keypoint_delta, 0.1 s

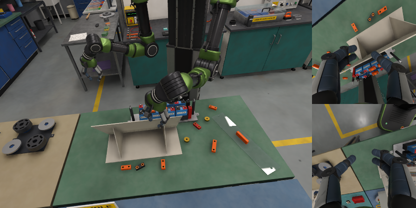R -424 595 891, 0 100 0, 99 0 -11, 38, tips 0 -28 146, 12 26 147, -12 26 146. L -44 568 496, -7 100 3, -86 -8 51, 34, tips 0 26 145, 12 -25 147, -12 -25 147. Base. Camera 859, -5 69 73, 100 7 0

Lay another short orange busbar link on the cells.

R500500500505500500496500501t500500500i500500500m500500500 L505560458505500498505499518t500500500i500501500m500500500 B500500500
